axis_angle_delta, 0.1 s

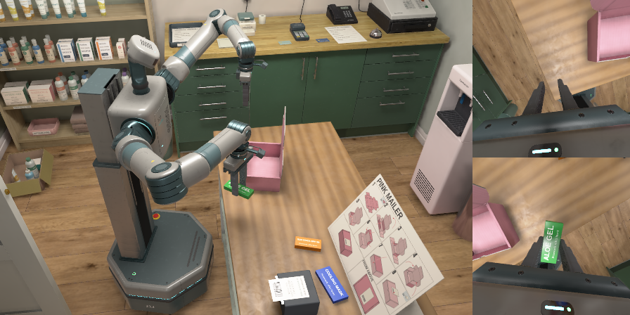R 481 -269 149, 0 0 -100, -43 -90 0, 42. L 445 287 189, 0 0 -100, 3 -100 0, 34. Base. Camera 622 -1347 1192, -11 77 -63, 99 13 -1

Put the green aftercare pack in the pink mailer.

right position: 0.3 7.4 -0.1; rotation: 0.06 0.01 1.00 8.8; gripper: 4.0
left position: 0.0 0.0 0.0; rotation: -1.00 -0.06 -0.02 0.1
base: 0.0 0.0 0.0
